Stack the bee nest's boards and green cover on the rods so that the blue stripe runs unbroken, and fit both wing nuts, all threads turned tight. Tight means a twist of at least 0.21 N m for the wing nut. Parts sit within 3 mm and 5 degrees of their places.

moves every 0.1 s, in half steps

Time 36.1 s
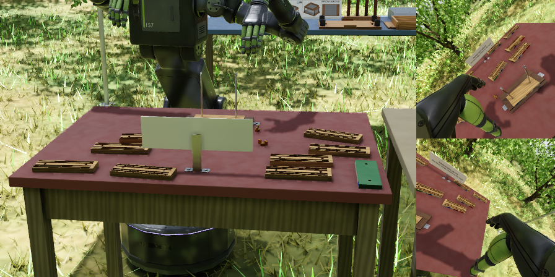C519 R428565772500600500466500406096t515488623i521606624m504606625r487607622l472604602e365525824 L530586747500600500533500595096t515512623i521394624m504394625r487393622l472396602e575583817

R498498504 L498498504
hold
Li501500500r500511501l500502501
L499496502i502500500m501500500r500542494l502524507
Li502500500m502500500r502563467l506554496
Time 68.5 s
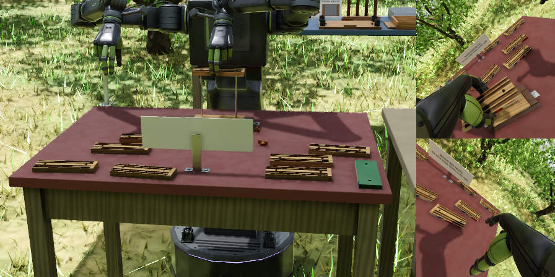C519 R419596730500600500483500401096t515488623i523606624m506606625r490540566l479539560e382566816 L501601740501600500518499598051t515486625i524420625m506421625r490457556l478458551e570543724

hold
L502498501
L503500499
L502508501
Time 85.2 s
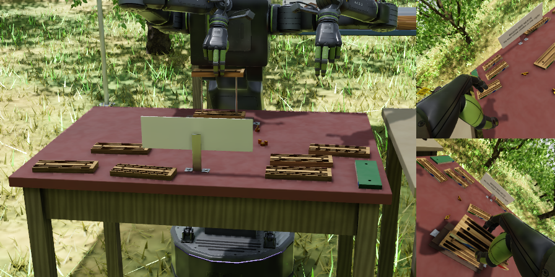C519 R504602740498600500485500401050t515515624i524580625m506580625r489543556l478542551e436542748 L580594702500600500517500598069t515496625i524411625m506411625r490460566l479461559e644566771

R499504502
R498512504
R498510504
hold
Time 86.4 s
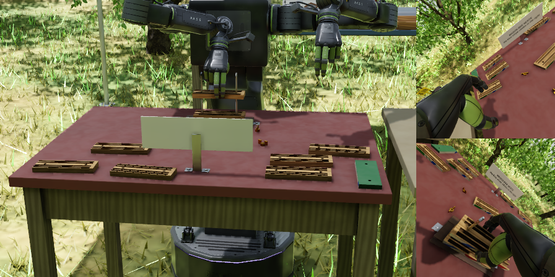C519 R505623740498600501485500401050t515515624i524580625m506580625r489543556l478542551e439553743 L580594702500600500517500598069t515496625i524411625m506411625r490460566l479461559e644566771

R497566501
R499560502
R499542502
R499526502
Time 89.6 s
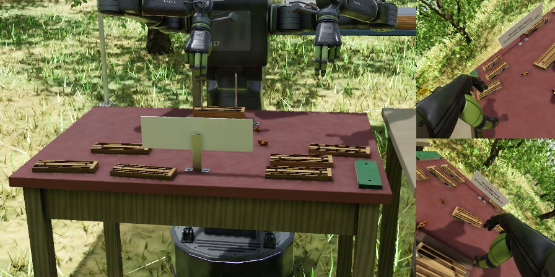C519 R488602720498600501485500401069t515505624i524589626m507589625r490540566l479539560e418547755 L580594702500600500517500598069t515496625i524411625m506411625r490460566l479461559e644566771

R432526425e448530528
R431528426498500499500
R429528427
R425528430
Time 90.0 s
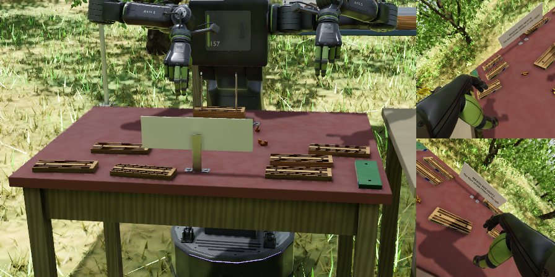C519 R472609704499600501485500401069t515505624i524589626m507589625r490540566l479539560e408554761 L580594702500600500517500598069t515496625i524411625m506411625r490460566l479461559e644566771

R423530434498500499500
R423532438e474522521
R423532440498500499500
R419532443
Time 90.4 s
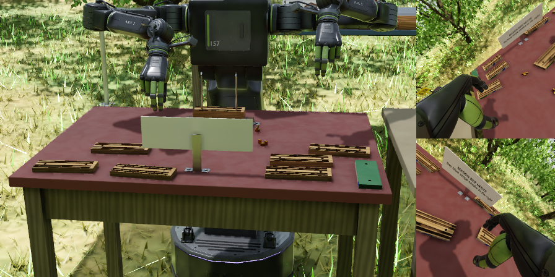C519 R455617690499600501485500401069t515505624i524589626m507589625r490540566l479539560e403560765 L580594702500600500517500598069t515496625i524411625m506411625r490460566l479461559e644566772

R416536448
R415538452499500497500
R416540457
R421544461e496518505
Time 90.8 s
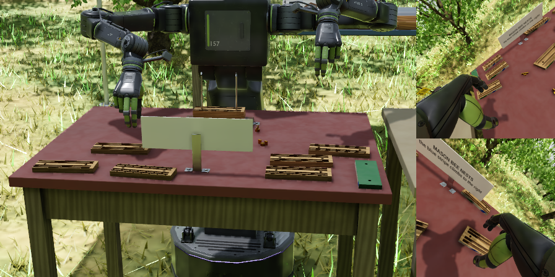C519 R436626680500600501485501401069t515505624i524589626m507589625r490540566l479539560e400566768 L580594702500600500517500598069t515496625i524411625m506411625r490460566l479461559e644566772

R441544471
R466536483
R485524495
hold
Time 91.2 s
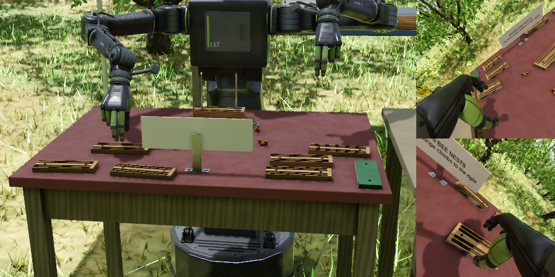C519 R429634676500600501486501401069t515505624i524589626m507589625r490540566l479539560e400569768 L580594702500600500517500598069t515496625i524411625m506411625r490460566l479461559e644566771

hold
hold
R499498502
R499500502
R499514502498500499500
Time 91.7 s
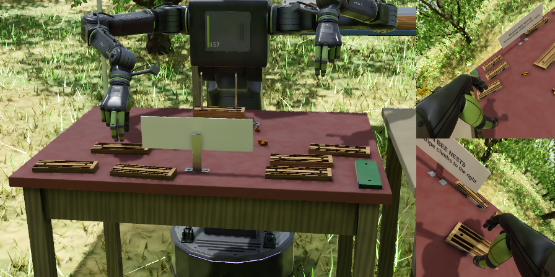C519 R429634676500600500485500401069t515505624i524589626m507589625r490540566l479539560e400570768 L580594702500600500517500598069t515496625i524411625m506411625r490460566l479461559e644566771

R500528504
R498538504
R498540504
R499532502
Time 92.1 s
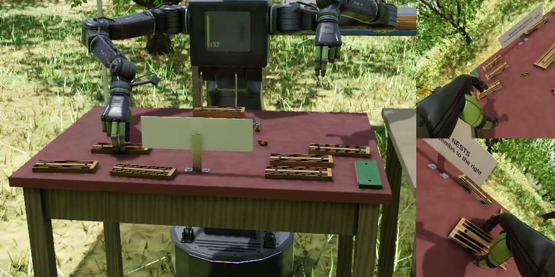C519 R429643677500600500485500401069t515505624i524589626m507589625r490540566l479539560e400574767 L580594702500600500517500598069t515496625i524411625m506411625r490460566l479461559e644566771

R499520502
R501510503
hold
hold
hold
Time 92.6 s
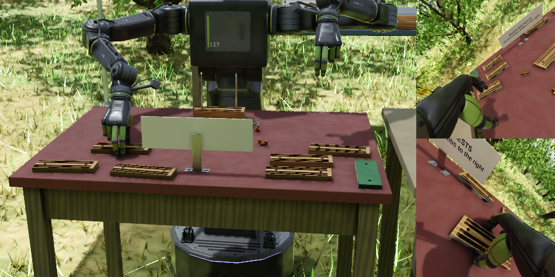C519 R429645677500600500485500401069t515505624i524589626m507589625r490540566l479539560e400575767 L580594702500600500517500598069t515496625i524411625m506411625r490460566l479461559e644566771

Rt500511500i500489500m500488500
hold
Rt500506500i500495500m500494500
Rt501508499i500498499m500498499r500500499l500500499
Rt501522497i499492499m499492498r500500497l501500497
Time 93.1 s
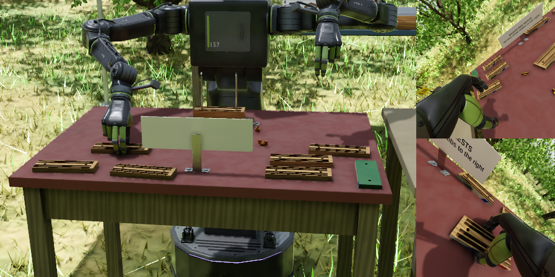C519 R429645677500600500485500401053t515512625i524581626m507581625r490540566l478539560e400575767 L580594702500600500517500598069t515496625i524411625m506411625r490460566l479461559e644566771

Rt502534492i499485498m499485496
R499488502i499484498m499484496r500500497l501501497
R499470502t503535490i499479496m500479494r500500497l501501497
R507450508t503534491m500480495
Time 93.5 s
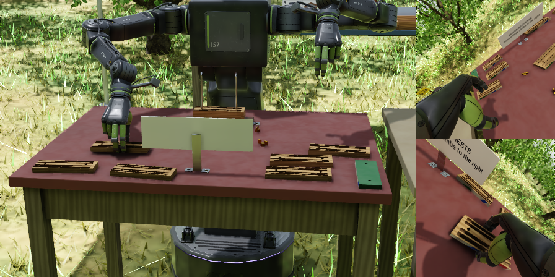C519 R429642677500600500485500401050t515515624i524580625m506580625r490540562l479540556e400574767 L580594702500600500517500598069t515496625i524411625m506411625r490460566l479461559e644566771

R522436519t502531492i498481497m499481495r500500497l500500498e492466507
R541434531t502528494i498485498m499485497l500500498e494464508
R559440544t502523495i498488498m499488497r500501497l500500498e495472506
R568452553t502519497i499491499m500490498l500501498e498480504
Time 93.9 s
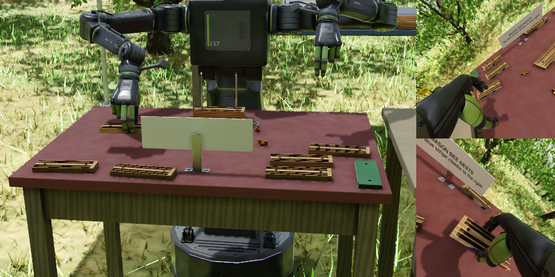C519 R438629683500600500485500401050t515514625i523579625m506579625r490540559l479540553e398568769 L580594702500600500517500598069t515496625i524411625m506411625r490460566l479461559e644565772

R574454554t501516497i499492499m500491498r500501498e504478497
R577460557502500501500t501516498l500501499e509478491
R575456557t501518497r499501499l500501499e513476486
R575460557t501523496i500489499m500488497e518478482
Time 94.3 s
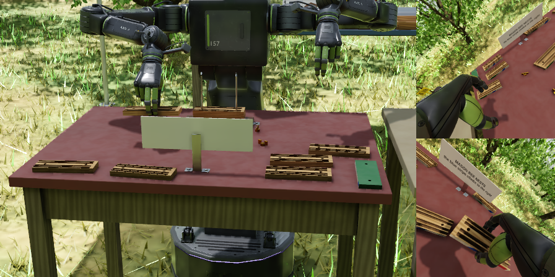C519 R455620695500600499485499401051t515513624i523579625m506579625r490541557l478541551e400563768 L580594702500600500517500598069t515496625i524411625m506411625r490460566l479461559e644566772

R575460557t502527495i499487499m500487497r500501499e525474477
R575458557502502501500t502529494i499486498m500486496r500502499e529472472
R575460557t502528494e535472468
R575460557t502527495i499487498m499486497e540468468
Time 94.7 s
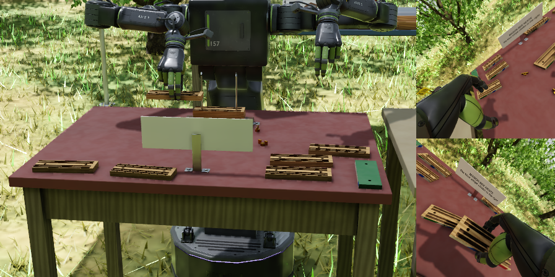C519 R472611706500600500484500401050t515514624i524579625m507579625r490543556l478542551e406557762 L580594702500600500517500598069t515496625i524411625m506411625r490460566l479461559e644566771

R575458557m499487497e545468466
R573458556e552464467
R574460558t501525495i499489498m500488497e559462466
R571462555t501523496m500489498e561462470
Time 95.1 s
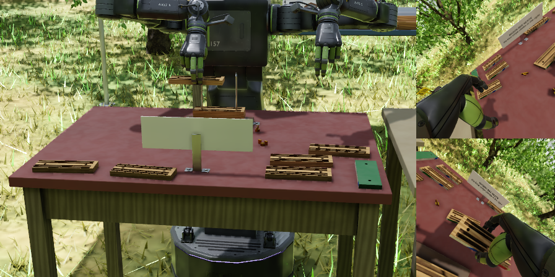C519 R489602718500600500484500401050t515513624i524579625m506579625r490543556l478542551e417549755 L580594702500600500517500598069t515496625i524411625m506411625r490460566l479461559e644566771

R567462550501502498500i499490499
R554468544t501522496
R540476533500500500500
R522488519
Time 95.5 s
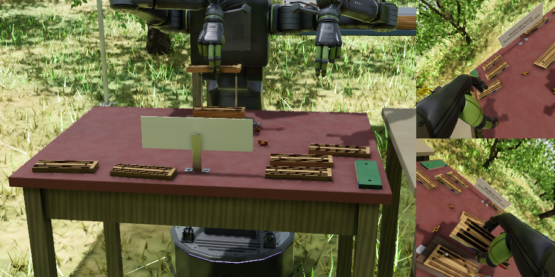C519 R502596727500600500483500401051t515514624i524579626m507579626r490543556l478542551e429542750 L580594702500600500517500598069t515496625i524411625m506411625r490460566l479461559e644566771

Rt501523496i499489498m499488497
hold
hold
Rt502524496i499488499
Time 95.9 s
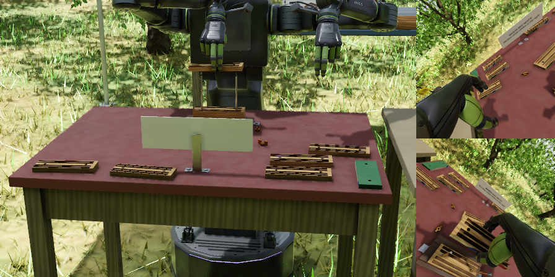C519 R502595728500600500483500401050t515514624i523579625m506579625r490543556l478542551e430542750 L580594702500600500517500598069t515496625i524411625m506411625r490460566l479461559e644566771

R501498512t502525496m500487497
R503498526
R505500540499500502500i499488498
R505502549
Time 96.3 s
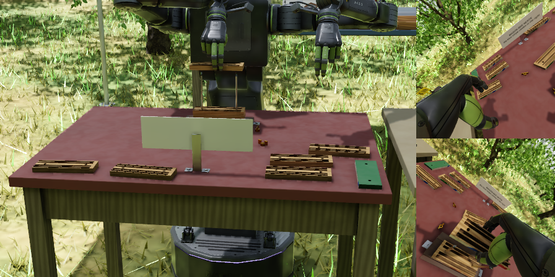C519 R503596732500600500483500401050t515514624i523579626m506579625r490543556l478542551e432541750 L580594702500600500517500598069t515496625i524411625m506411625r490460566l479461559e644566771

R507506546e521486497
R504512533t502524496i499489499m500488497e518484500
R500518518e513486502
R498518508e510490503
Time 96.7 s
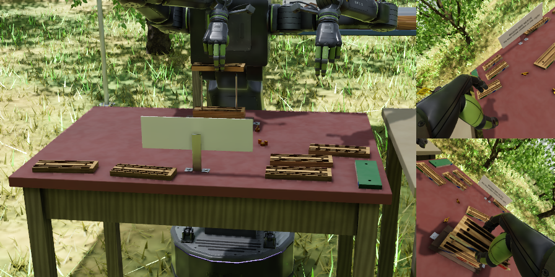C519 R505598740499600499483499401051t515514625i523579626m507579625r490543556l478542551e435538750 L580594702500600500517500598069t515496625i524411625m506411625r490460566l479461559e644566771

R499516502e506494501
R497512501
R497508501
hold
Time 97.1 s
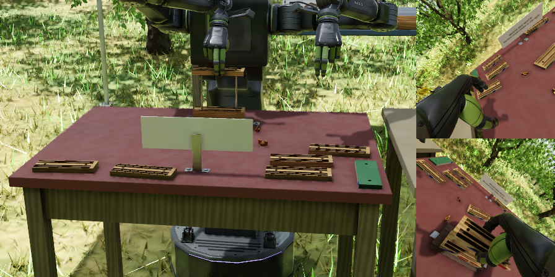C519 R505602739499600500483500401051t515514625i523579626m507579625r490543556l478542551e436538749 L580594702500600500517500598069t515496625i524411625m506411625r490460566l479461559e644566771

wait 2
R498498504
R498502504
R498510504
R499514502
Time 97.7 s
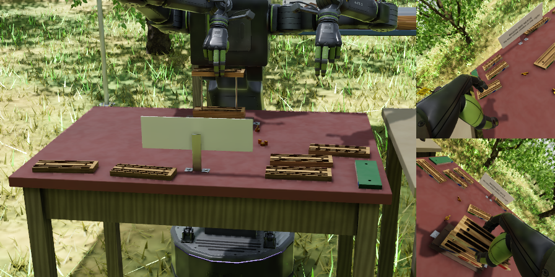C519 R505603740499600500483500401051t515514625i523579626m507579625r490543556l478542551e436539749 L580594702500600500517500598069t515496625i524411625m506411625r490460566l479461559e644566771

R497508501
hold
hold
hold
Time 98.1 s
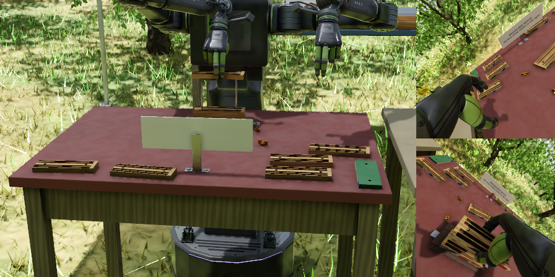C519 R505604740499600500483500401051t515514625i523579626m507579625r490543556l478542551e436539749 L580594702500600500517500598069t515496625i524411625m506411625r490460566l479461559e644566771

R499516502
R499536502
R499550502
R499560502
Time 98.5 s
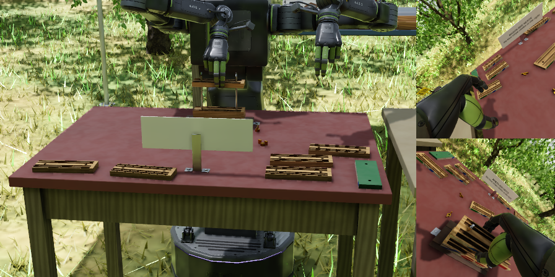C519 R505613739499600500483500401051t515514625i523579626m507579625r490543556l478542551e438544746 L580594702500600500517500598069t515496625i524411625m506411625r490460566l479461559e644566771

R497566501
R499564502
R499558502
R499550502e514528489
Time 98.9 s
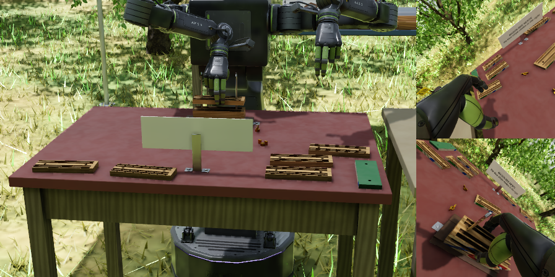C519 R505627739499600500483500401051t515514625i523579626m507579625r490543556l478542551e440553743 L580594702500600500517500598069t515496625i524411625m506411625r490460566l479461559e644566771

R499534502
R497522501
R497510501
hold
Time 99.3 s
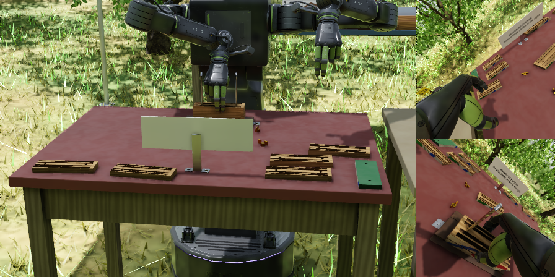C519 R505632739499600500483500401050t515514625i523579626m507579625r490543556l478542551e442556742 L580594702500600500517500598069t515496625i524411625m506411625r490460566l479461559e644566771

hold
R499498502500498500500t501512499i500494500m499494499
Rt500499500i500499500m500499500
Rt500498500i500502500m500502500
Rt500496500i500504500m500504500
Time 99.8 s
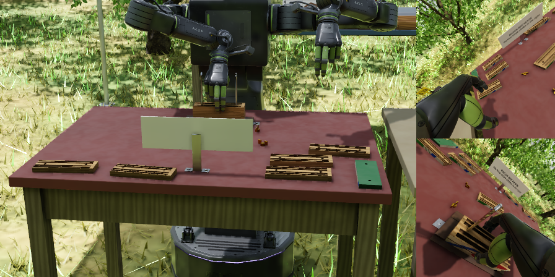C519 R505632739499600500484500401054t515511625i524580626m507580626r490543556l478542551e442556742 L580594702500600500517500598069t515496625i524411625m506411625r490460566l479461559e644566771

Rt500492500i500510500m500510500r500499502l500499501
Ri500508500m500508500r500498505l501497503
Rt500496500r500499504l501498505
Rr500497504
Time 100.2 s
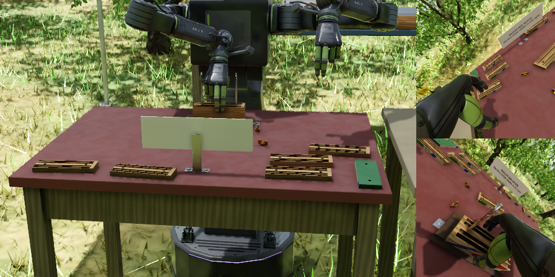C519 R505632739499600500484500401070t515504625i524589626m507589626r490542560l479539554e442556742 L580594702500600500517500598069t515496625i524411625m506411625r490460566l479461559e644566771

Rt500501500r500498504l500500502
Rl500500502
R498488504r500500502
R498470504r500500502l500500502
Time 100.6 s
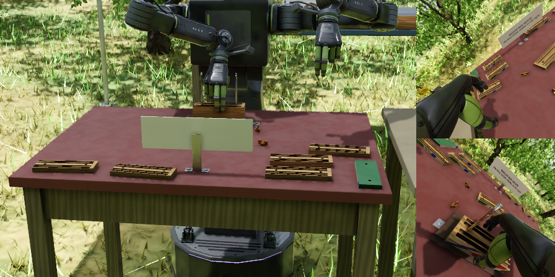C519 R505631740499600500484500401069t515505625i524589626m507589626r490540564l478539557e442556742 L580594702500600500517500598069t515496625i524411625m506411625r490460566l479461559e644566771

R497448501r500500502
R497426501l500500502
R498414504r500501501e483442521
R498410504e486440524
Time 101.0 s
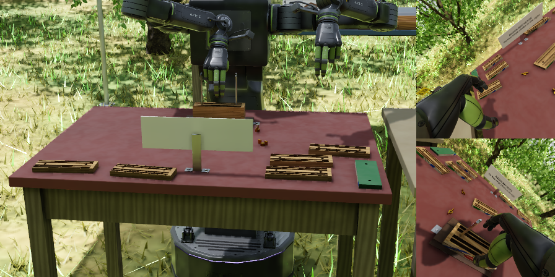C519 R505616739500600500484499401069t515505625i524589626m507589626r490540566l478539559e438546745 L580594702500600500517500598069t515496625i524411625m506411625r490460566l479461559e644566771

R498410504e485446526
R495410502
R470428497500504500500
R432454489500508500500
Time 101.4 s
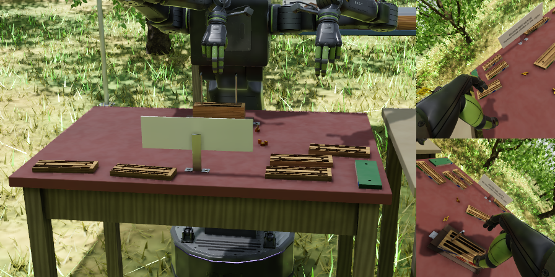C519 R502598739499600499483499401069t515505625i524589626m507589626r490540566l478539559e432536752 L580594702500600500517500598069t515496625i524411625m506411625r490460566l479461559e644566771

R404478487500510500500
R394488484500510500500
R396494485500510500500
R399496484500510500500e409526572
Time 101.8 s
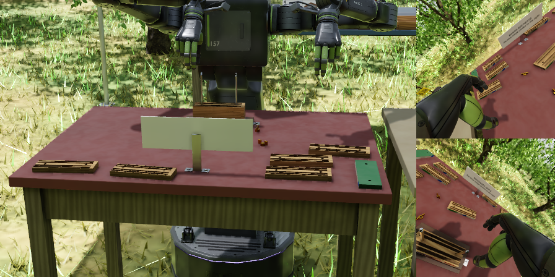C519 R478595735500600500475500403069t515505625i524589626m507589626r490540566l478539559e405542768 L580594702500600500517500598069t515496625i524411625m506411625r490460566l479461559e644566771

R399496484500510500500e418528578
R396496485500512500500e425534581
R396496485500512500500e435538582
R396496485500510500500e449536582
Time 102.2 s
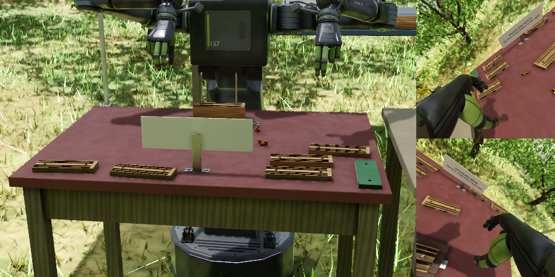C519 R458594732500600500468500405069t515505625i524589626m507589626r490540566l478539559e394548782 L580594702500600500517500598069t515496625i524411625m506411625r490460566l479461559e644566772

R399496484500510500500
R407496486497510501500
R421496488499510502500
R443496490500506500500
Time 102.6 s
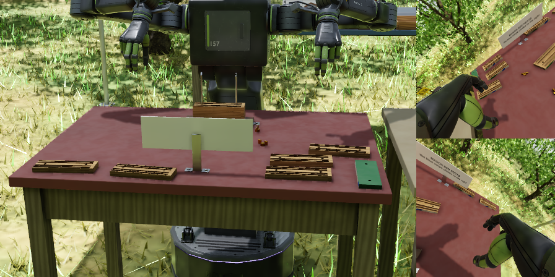C519 R437594729500600500461500408069t515505625i524589626m507589626r490540566l478539559e386555797 L580594702500600500517500598069t515496625i524411625m506411625r490460566l479461559e644566771

R470498494
R487498498499502502500
hold
hold
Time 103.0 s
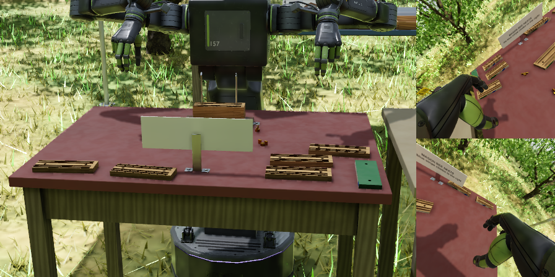C519 R433594728500600500459500409069t515505625i524589626m507589626r490540566l478539559e385557800 L580594702500600500517500598069t515496625i524411625m506411625r490460566l479461559e644566771

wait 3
R501500503
hold
hold
R500498500
hold
B500499501
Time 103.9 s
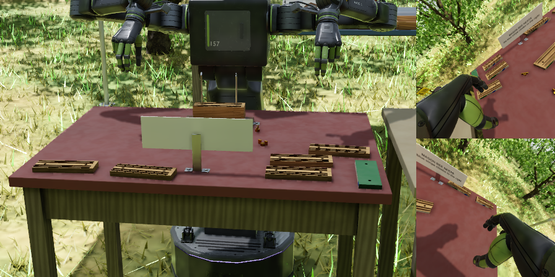C519 R433594728500600500459500409069t515505625i524589626m507589626r490540566l478539559e385557800 L580594702500600500517500598069t515496625i524411625m506411625r490460566l479461559e644566771

B502493511
B505483528
B509472544
B511464555
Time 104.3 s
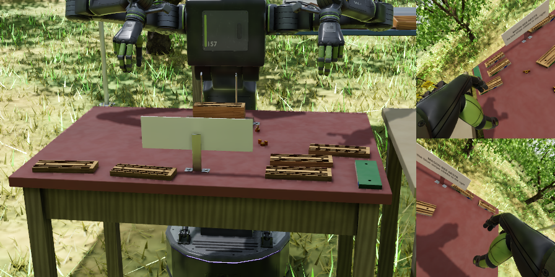C519 R435594721499600500467499406069t515505625i524589626m507589626r490540566l478539559e380557789 L583594707499600500510500600069t515496625i524411625m506411625r490460566l479461559e640566780

B512463558
B511466553
R506498501500500500500 B508474540
B505486523
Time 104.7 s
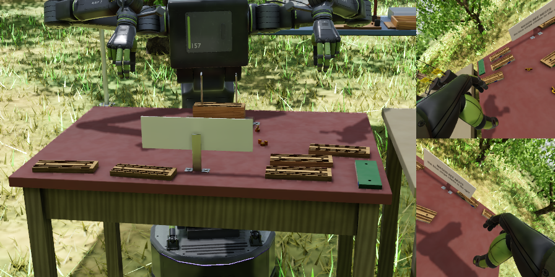C519 R433595706500600500482500402069t515505625i524589626m507589626r490540566l478539559e371557765 L582593715500600500494500600069t515496625i524411625m506411625r490460566l479461559e629566798

hold
R509494504
hold
hold
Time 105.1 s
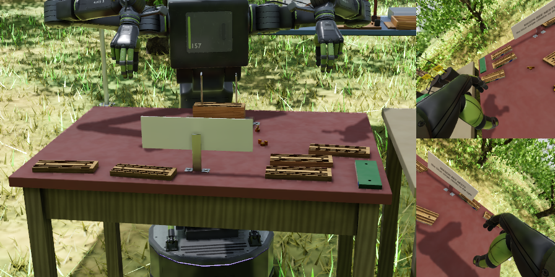C519 R436594706500600500483500401069t515505625i524589626m507589626r490540566l478539559e371557763 L584594716499600500493500600069t515496625i524411625m506411625r490460566l479461559e629566799

hold
hold
hold
hold
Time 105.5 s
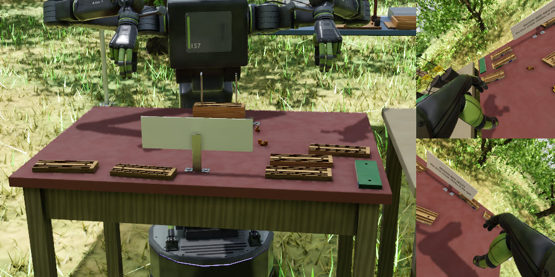C519 R435594705500600500483500401069t515505625i524589626m507589626r490540566l478539559e371557763 L583594716500600500493500600069t515496625i524411625m506411625r490460566l479461559e629566799

hold
R491506487
R479516470
R469526449500498500500
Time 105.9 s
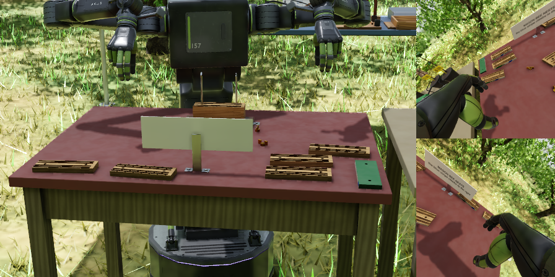C519 R433596702500600500483500401069t515505625i524589626m507589626r490540566l478539559e370558763 L583594716500600500493500600069t515496625i524411625m506411625r490460566l479461559e629566799

R461532434
R455538427498498499500
R454540422498498499500
R452540421500498500500
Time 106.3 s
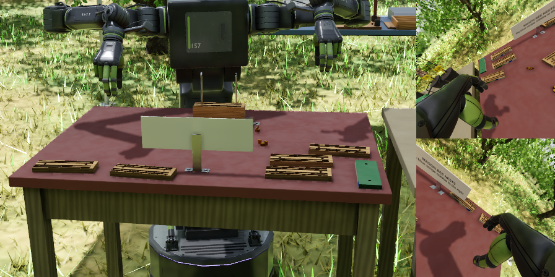C519 R423604687500600500485500401069t515505625i524589626m507589626r490540566l478539559e370562762 L583594716500600500493500600069t515496625i524411625m506411625r490460566l479461559e629566799

R455542420e510506480
R455540420498498499500
R455540420
R454540422498498499500
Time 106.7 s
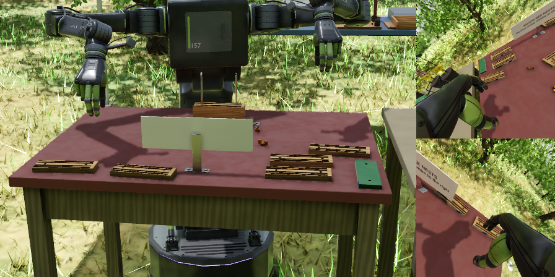C519 R413614669500600501486501401069t515505625i524589626m507589626r490540566l478539559e374564756 L583594716500600500493500600069t515496625i524411625m506411625r490460566l479461559e629566799

R454540422
R454540422497498501500
R457542423497496501500
R461544430e541518453
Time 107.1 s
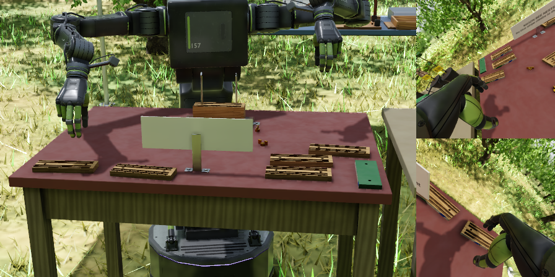C519 R402624652500600501488501401069t515505625i524589626m507589626r490540566l478539559e380568747 L583594716500600500493500600069t515496625i524411625m506411625r490460566l479461559e629566799

R465546439e541520458
R476538457e534518467
R488530479
R495514491
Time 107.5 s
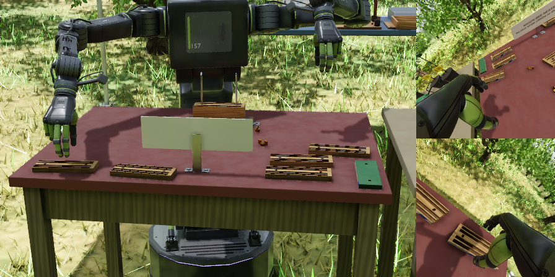C519 R396633642500600501489501401069t515505625i524589626m507589626r490540566l478539559e387571740 L583594716500600500493500600069t515496625i524411625m506411625r490460566l479461559e629566799

R501504498498500499500
R502496501
hold
hold
hold
